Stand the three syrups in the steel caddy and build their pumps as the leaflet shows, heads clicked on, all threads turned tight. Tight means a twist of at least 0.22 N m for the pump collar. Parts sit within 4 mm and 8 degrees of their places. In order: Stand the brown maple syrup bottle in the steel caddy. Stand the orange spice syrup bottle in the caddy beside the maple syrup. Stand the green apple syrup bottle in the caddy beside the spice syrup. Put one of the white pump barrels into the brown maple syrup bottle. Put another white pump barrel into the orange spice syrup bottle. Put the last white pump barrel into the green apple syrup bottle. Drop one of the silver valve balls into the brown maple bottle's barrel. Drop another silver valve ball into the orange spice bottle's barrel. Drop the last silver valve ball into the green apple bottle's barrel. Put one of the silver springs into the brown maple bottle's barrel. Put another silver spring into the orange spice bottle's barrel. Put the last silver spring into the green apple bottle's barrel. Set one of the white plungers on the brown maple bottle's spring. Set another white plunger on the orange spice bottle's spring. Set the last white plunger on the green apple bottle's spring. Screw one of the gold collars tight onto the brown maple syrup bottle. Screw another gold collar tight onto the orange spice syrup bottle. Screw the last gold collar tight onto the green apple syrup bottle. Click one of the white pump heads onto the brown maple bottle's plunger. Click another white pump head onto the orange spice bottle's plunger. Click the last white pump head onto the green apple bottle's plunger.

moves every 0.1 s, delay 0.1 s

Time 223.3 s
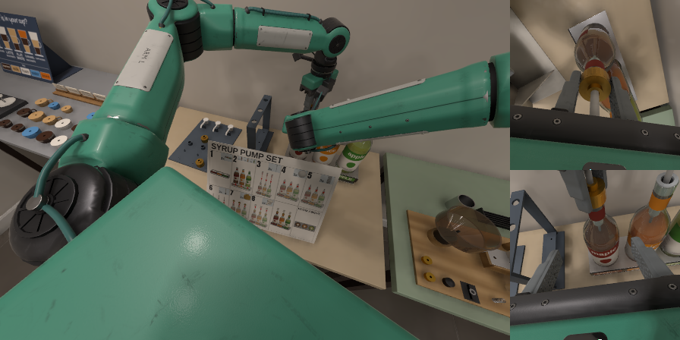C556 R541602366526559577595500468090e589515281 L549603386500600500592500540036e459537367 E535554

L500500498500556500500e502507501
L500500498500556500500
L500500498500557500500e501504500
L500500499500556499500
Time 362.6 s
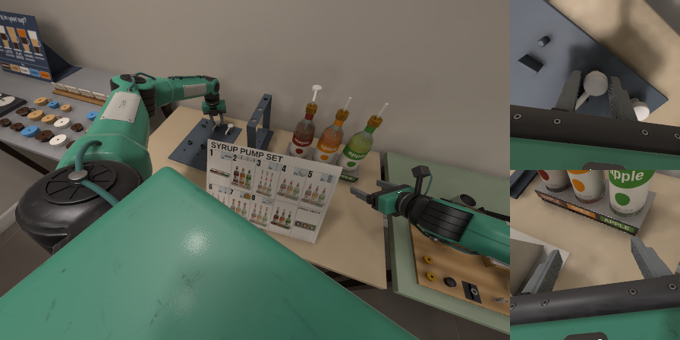C555 R591631326479563575596500527090e652556216 L449666441500600500600500510029e417574361 E535554

hold
L500498499500500500500
L500495499
L500489498
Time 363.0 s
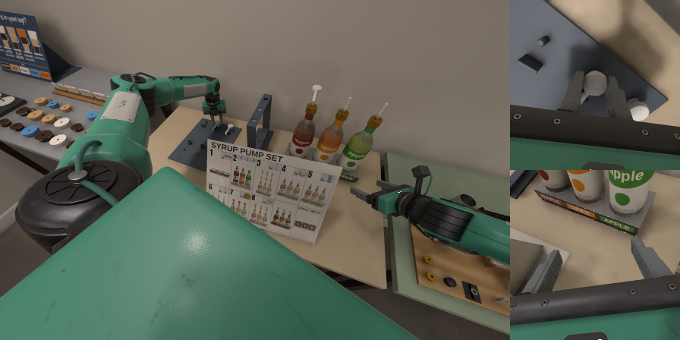C555 R591631326479563575596500527090e652556216 L449666441500600500600500510028e417574361 E535554

L500477498e496487501
L501463498
L504451497
L508445495
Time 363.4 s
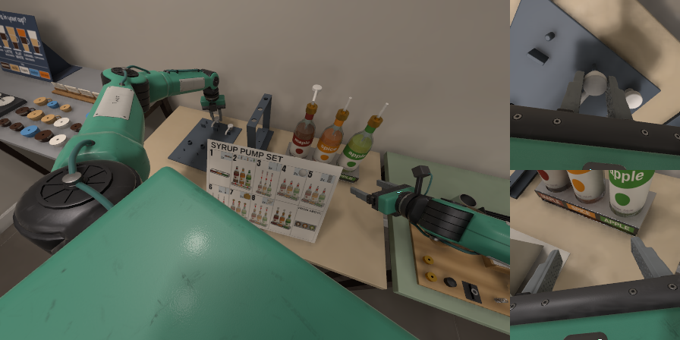C555 R591630326479563575596500527090e652556216 L449654441500600500600500510028e412566360 E535554

L514442492
L520443489e496478500
L526447487
L531450484
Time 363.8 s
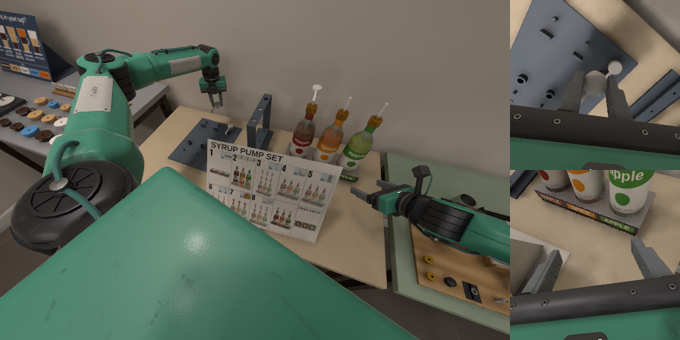C555 R591630326479563575596500527090e652555216 L456629438500600500599500510028e408556359 E535554

L536456481
L541461478499499500500
L546466477e516487506
L547470476500499500500e521487509
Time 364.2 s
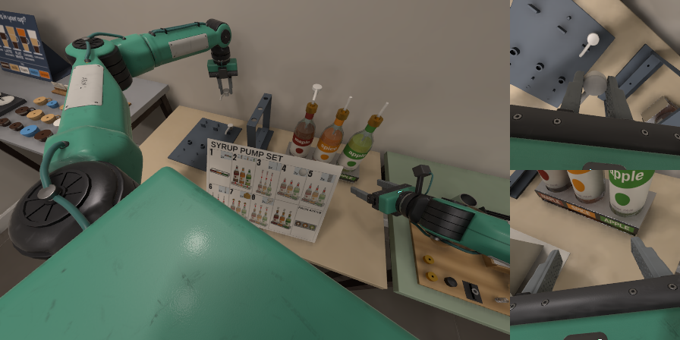C555 R591630326479563575596500527090e652555216 L473611430500600500599500511028e412551361 E535554

L548473475e522488508
L548475475
L548474475
L549474475500499500500
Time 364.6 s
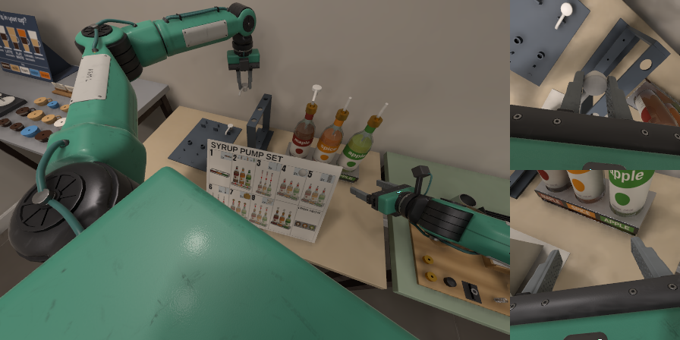C555 R591631326479563575596500527090e652556216 L494600420500600500599500512028e421547364 E535554

L549474475
L548475475e536487507
L549475474e537485505
L548474475499499499500e539486504
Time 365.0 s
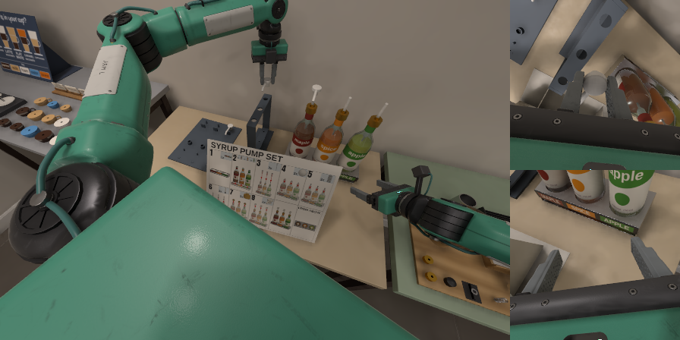C555 R591631326479563575596500527090e652556216 L516589409500600500599500513028e436541367 E535554

L548475475e542488503
L548475475500499500500e545487501
L548475475e545487498
L549474475e548487496
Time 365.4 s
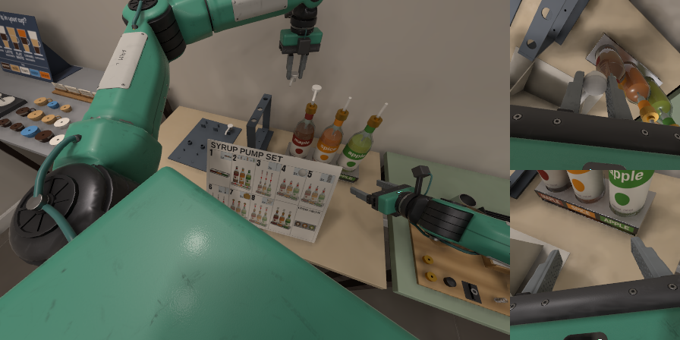C555 R591631326479563575596500527090e652556216 L537579399500600500599500514028e454535367 E535554

L547475475e546486493
L547476475500499499500
L546482476
L541495479
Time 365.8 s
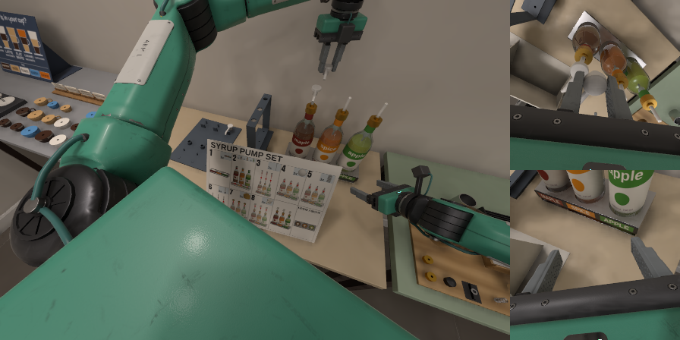C555 R591631326479563575596500527090e652556216 L559568388500600500599500515028e473529363 E535554

L532511483
L521525489500499500500
L510529494e511512500
L503522497
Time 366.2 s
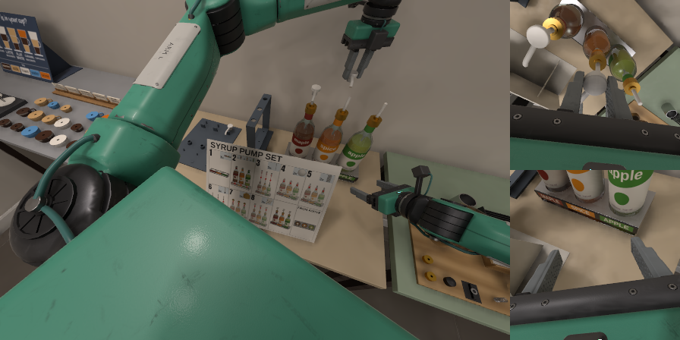C555 R591631326479563575596500527090e652556216 L572575382500600500599501516028e482533362 E535554

L499512499
hold
L499500499
hold
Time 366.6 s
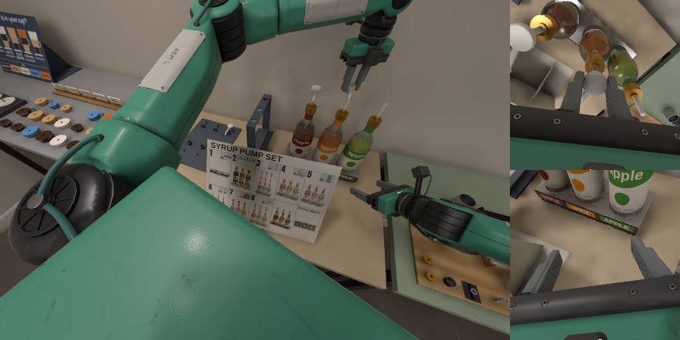C555 R591631326479563575596500527090e652556216 L572580382500600500599500516028e482535362 E535554

hold
hold
hold
L497500500
hold
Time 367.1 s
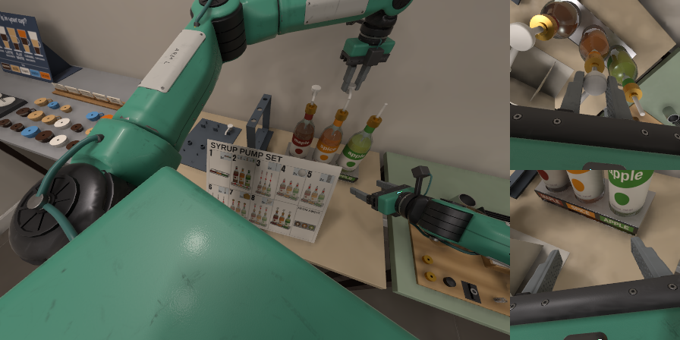C555 R591631326479563575596500527090e652556216 L572580382500600500599500516028e482535362 E535554

hold
hold
L500499495
L501500491
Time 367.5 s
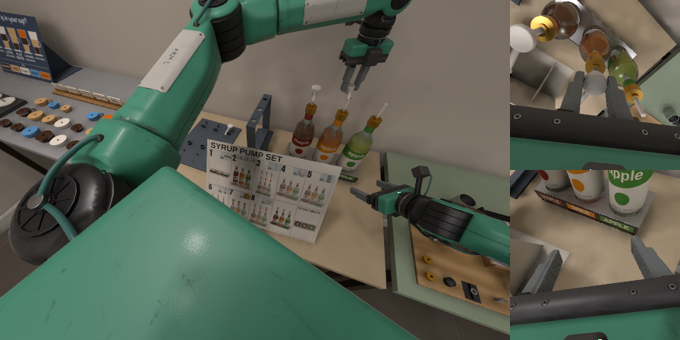C555 R591631326479563575596500527090e652556216 L572580381500600500599500516028e481535362 E535554

L502500490
L502500490
L500500494
L499501498
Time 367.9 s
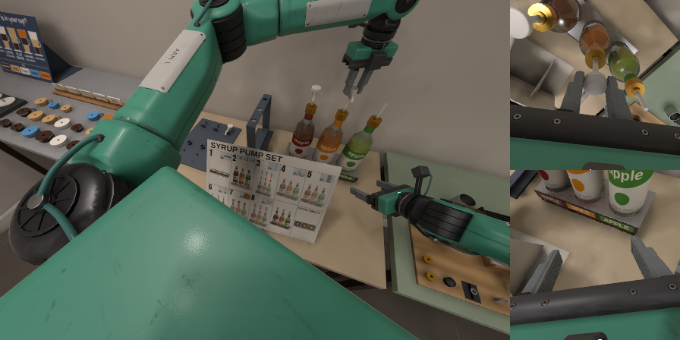C555 R591631326479563575596500527090e652556216 L573581378500600500599500516028e482535362 E535554

L498502500
L499502499
L499502499
L499503499
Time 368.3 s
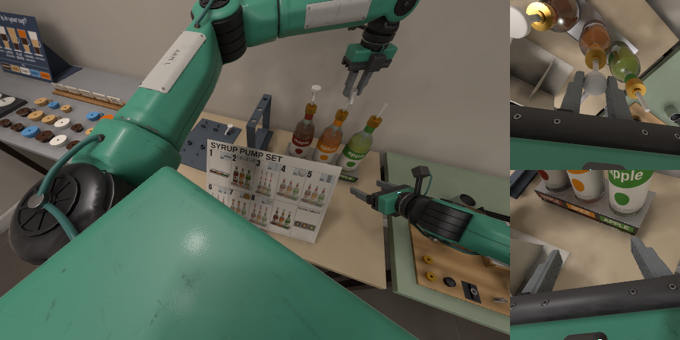C555 R591631326479563575596500527090e652556216 L573582378500600500599500516028e482536362 E535554

L498503500
L498503500
hold
L499502499
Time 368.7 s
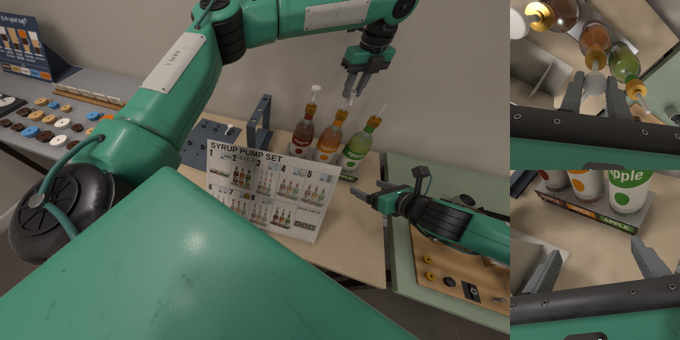C555 R591631326479563575596500527090e652556216 L573583378500600500599500516028e482536363 E535554

hold
hold
L498505500
L498508500
L498509501
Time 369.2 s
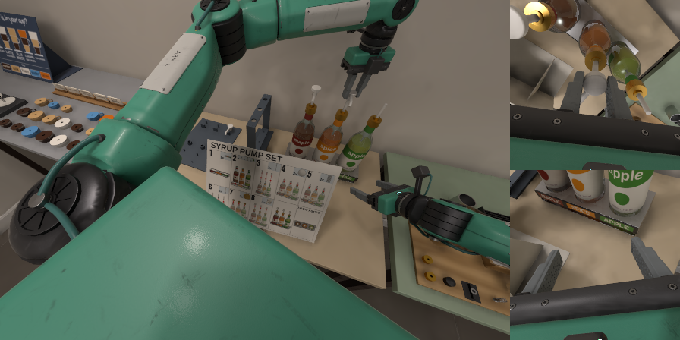C555 R591631326479563575596500527090e652556216 L573584378500600500599500516028e482537363 E535554

L499510501
L499511501
L499512500
hold
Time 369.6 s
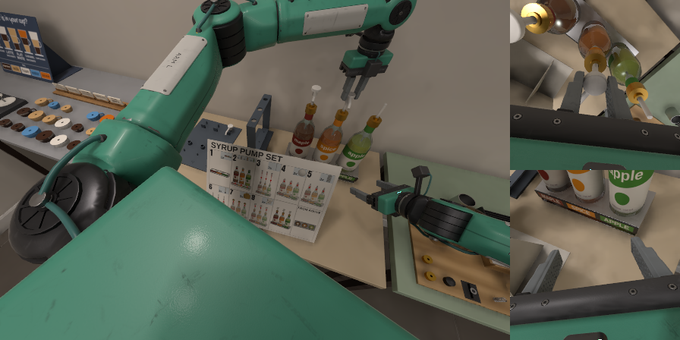C555 R591631326479563575596500527090e652556216 L573586379500600500599500516028e482538363 E535554

hold
hold
L498504500
L498500500
L498497500
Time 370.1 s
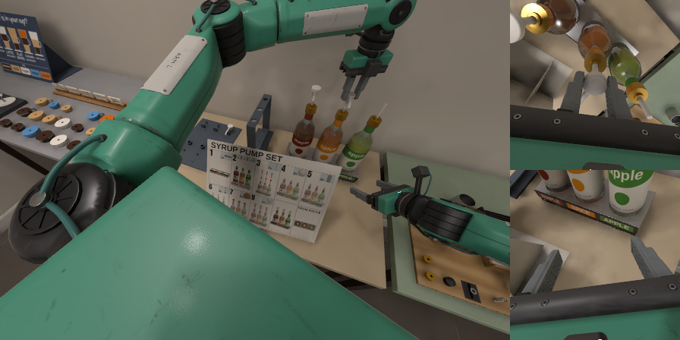C555 R591631326479563575596500527090e652556216 L573585379500600500599500516028e482538363 E535554

L499495499
L499494498
L498494498
L498496499
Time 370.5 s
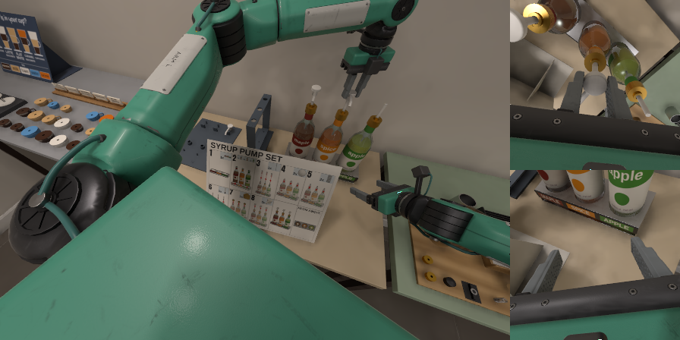C555 R591631326479563575596500527090e652556216 L573584378500600500599500516028e482537363 E535554

hold
hold
hold
L499497499500500500520
hold
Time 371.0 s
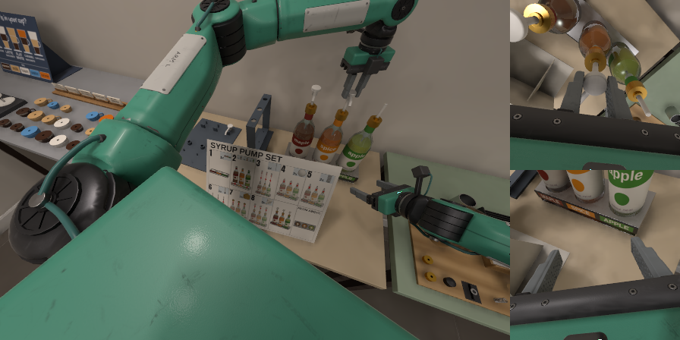C555 R591631326479563575596500527090e652556216 L573584378500600500599500516030e482537362 E535554

hold
hold
L498497500e502496498
L498490500
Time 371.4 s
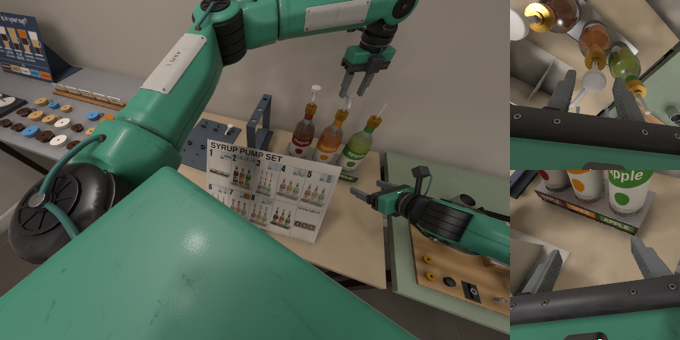C555 R591631326479563575596500527090e652556216 L573583378500600499599500516048e482536362 E535554

L497479500
L495469500
L488469505
L478478511501501500500
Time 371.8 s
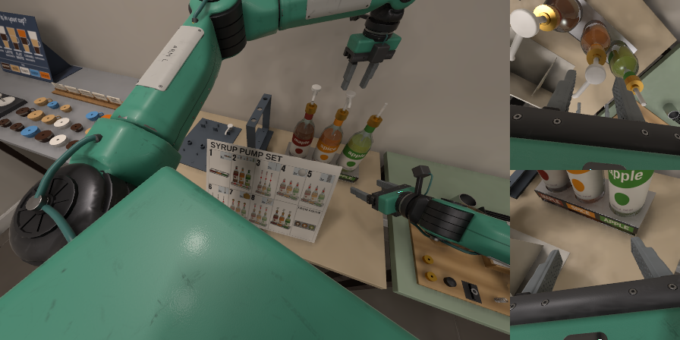C555 R591630326479563575596500527090e652556216 L572573379500600500599500516048e481530362 E535554

L466493517
L457506522e463505510
L451514525500501500500e458508510
L449516525e456511508
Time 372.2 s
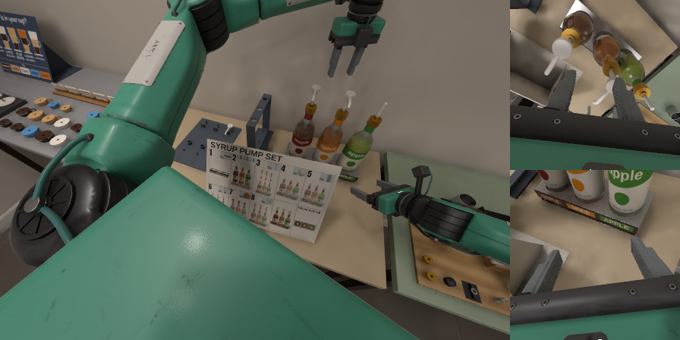C555 R591631326479563575596500527090e652556216 L556572387500600500599500515048e465532365 E535554

L449517525499501500500e457513506
L450516525e460513504
L451516525500501500500e463512502
L449517526e463511500
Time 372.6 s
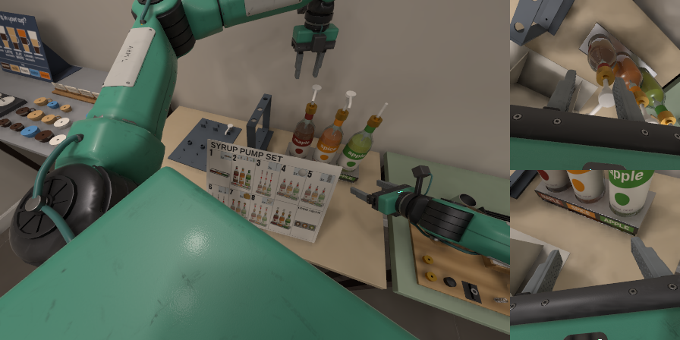C555 R591631326479563575596500527090e652556216 L535580399500600500599500514048e445537367 E535554

L450516525
L450515525500501500500
L451516525
L450518525
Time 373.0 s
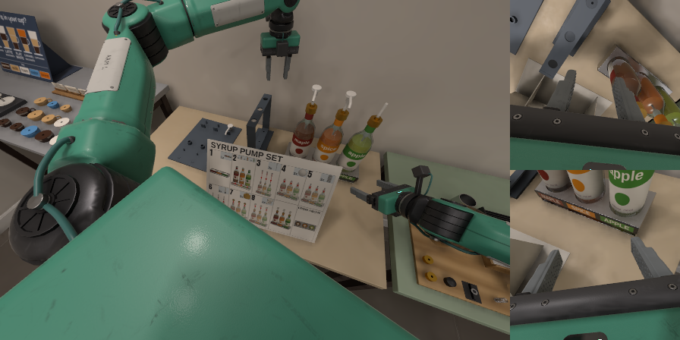C555 R591630326479563575596500527090e652556216 L513587410500600500599500512048e429542366 E535554

L452520524501501501500e474509494
L453523524e477510494
L456526522e481511495
L457533521500501500500e483512495
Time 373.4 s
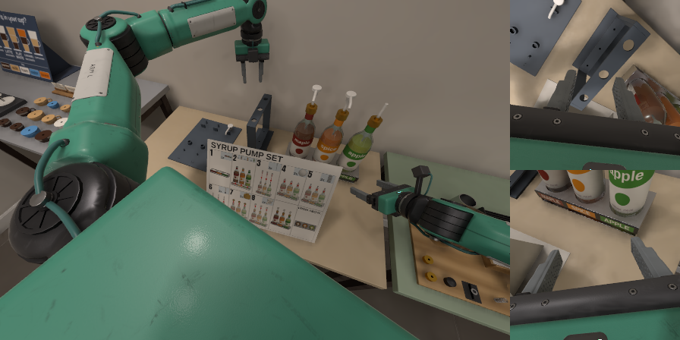C555 R591631326479563575596500527090e652556216 L492597421500600500599500511048e418547363 E535554

L462537519
L465542518
L470546515
L475549512
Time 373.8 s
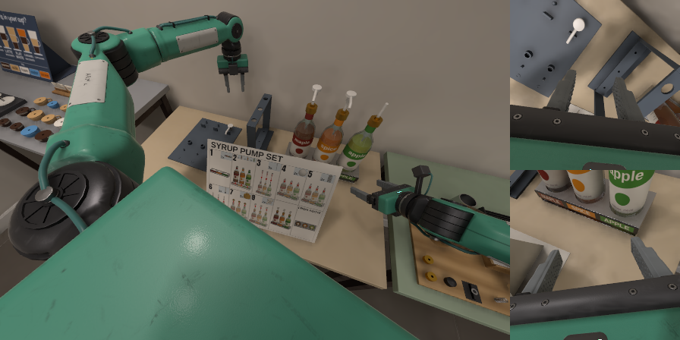C555 R591630326479563575596500527090e652556216 L475615430500600499599500510048e412554361 E535554

L480552509
L485554506e506517502
L490552504e510517503
L495547502e511519503
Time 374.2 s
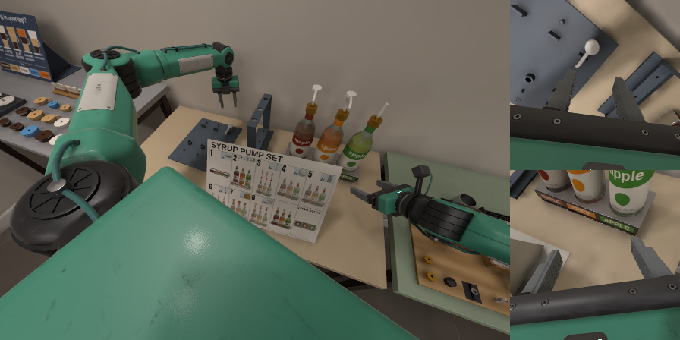C555 R591631326479563575596500527090e652556216 L467639434500600499599500510048e414562361 E535554

L497537500e510515502
L499524499
L500510499
hold
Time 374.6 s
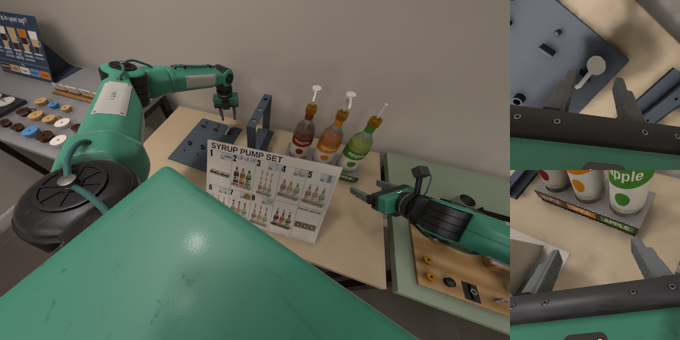C555 R591631326479563575596500527090e652557216 L466654434500600499599500510048e416567362 E535554

L500499499
hold
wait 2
L501498498
L502497498
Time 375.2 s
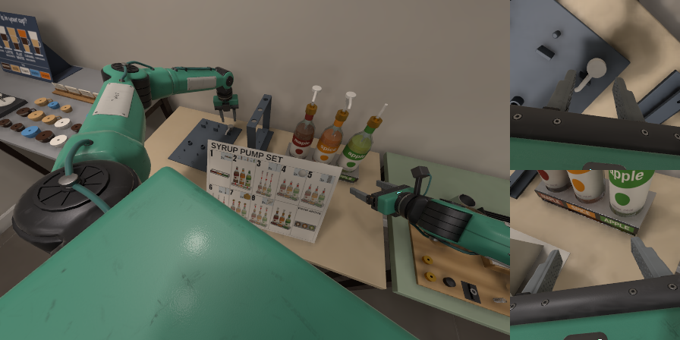C555 R591631326479563575596500527090e652556216 L466654434500600500599500510048e416567362 E535554

hold
hold
hold
L501503499
L501509499
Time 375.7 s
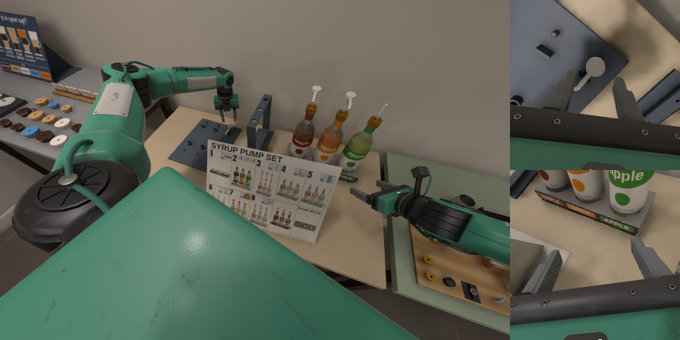C555 R591631326479563575596500527090e652556216 L466654434500600500599500510048e417568362 E535554

L501515499
L500518499
L500517499
L500513499
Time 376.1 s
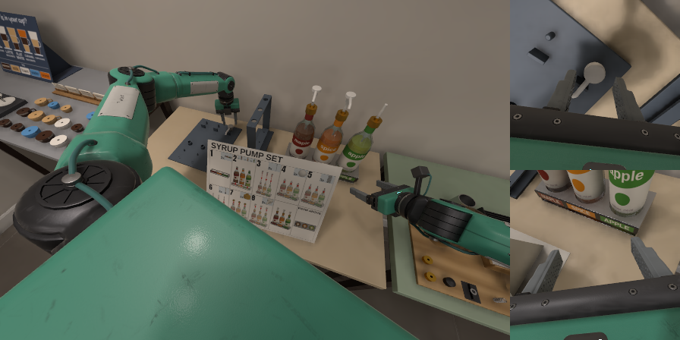C555 R591631326479563575596500527090e652556216 L466661434500600500600500510048e419571362 E535554

L500510498
L500507498
L500504499
hold
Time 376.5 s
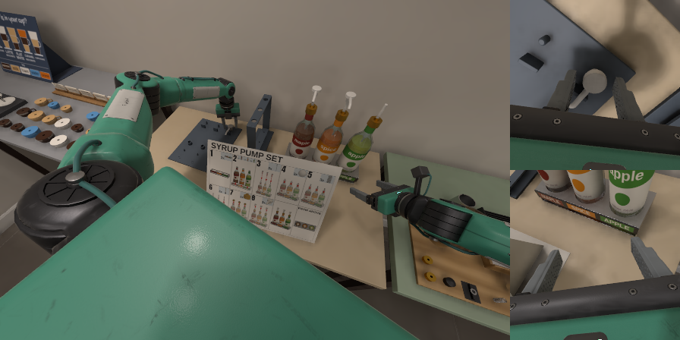C555 R591631326479563575596500527090e652556216 L466666434500600500600500510048e420573363 E535554

hold
hold
L500498498500500500460
L500498498500500500460
L500498499500500500462
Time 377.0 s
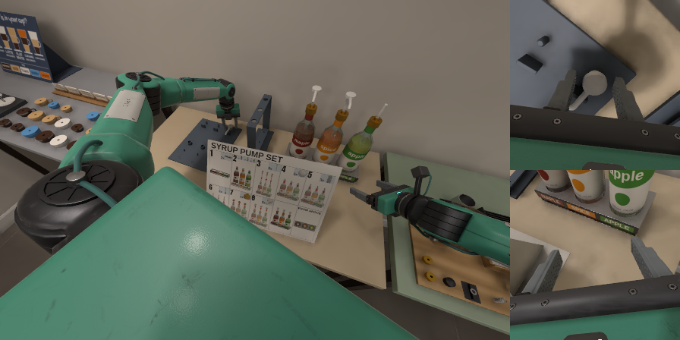C555 R591631326479563575596500527090e652556216 L466666434500600500600500510029e420573363 E535554

hold
L500495499
L500489499
L500477499
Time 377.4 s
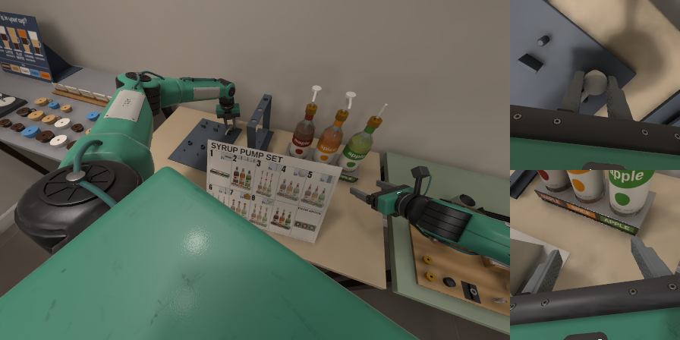C555 R591631326479563575596500527090e652556216 L466665434500600499600500510028e420572362 E535554

L501463498e492484500
L503451497e491479500
L505444496e492476499
L508440495
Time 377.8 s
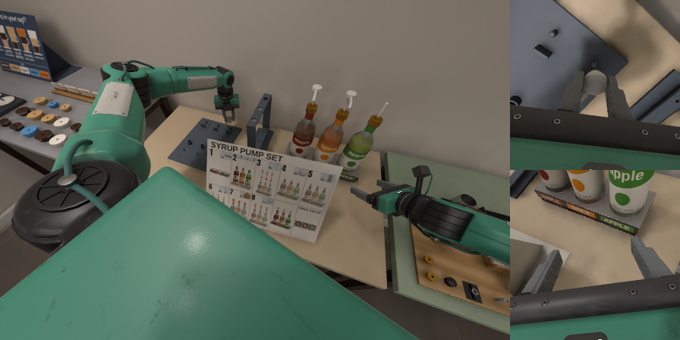C555 R591630326479563575596500527090e652555216 L467647434500600500599500510028e414562362 E535554

L512441493
L516442491
L521442489
L526445487e509482503
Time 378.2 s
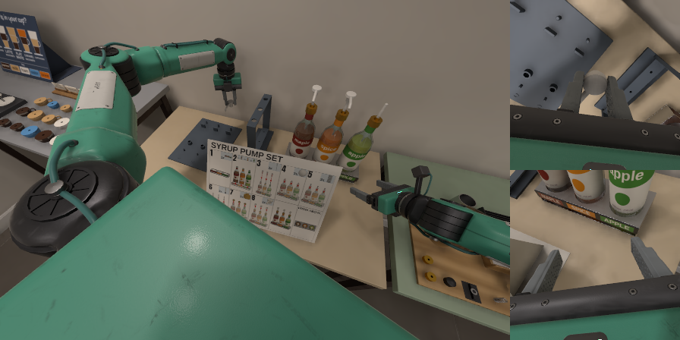C555 R591631326479563575596500527090e652556216 L473622431500600500599500510028e413555361 E535554

L530449485e513480504
L534453483
L538457481
L542461479500499500500
